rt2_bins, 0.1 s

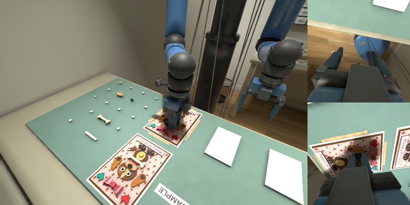R 466 -39 29, 0 0 -100, 99 -15 0, 18. L 283 217 54, 0 0 -100, -15 -99 0, 94. Base. Camera 866 81 423, -72 -37 -59, -47 89 1

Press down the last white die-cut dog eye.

0 128 128 130 128 129 128 182 128 128 128 128 128 128 0 128 128 128
